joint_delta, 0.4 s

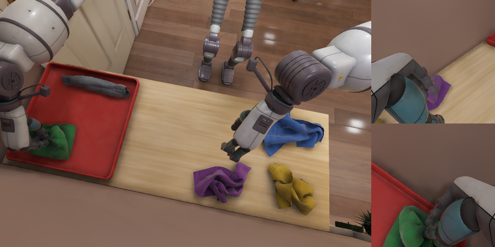R joints 88 52 -37 57 59 -65 -6, 898 -651 82, -5 -7 -100, 100 -3 -5, 0, tips 23 49 153, 30 66 155, 5 57 152. L joints 122 31 -94 97 66 -58 61, 819 -42 172, -5 -16 -99, -97 26 1, 44, tips 21 -26 153, 30 -90 155, 6 -90 154. Torso joints 400. Base. Camera 980 -177 765, -29 -1 -96, -14 99 3

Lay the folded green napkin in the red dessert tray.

R459516517524523528496500t503535484i498475488m502494497 L500500500500500500500501t500500500i500500500m500500500
